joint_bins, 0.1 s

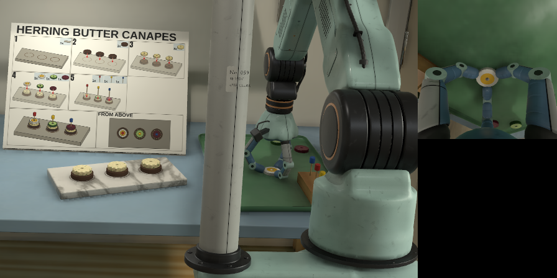R joints -2 40 97 0 35 -18, 506 17 3, 0 0 -100, 94 35 0, 32, tips 0 -25 132, 21 12 132, -21 12 132. Torso joints 270. Base. Camera -916 326 604, 93 -11 -34, -9 -99 7

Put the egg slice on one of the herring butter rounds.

127 126 128 128 130 129 30 128 128 128 128 128 128 128 128 128 128 128 128 128
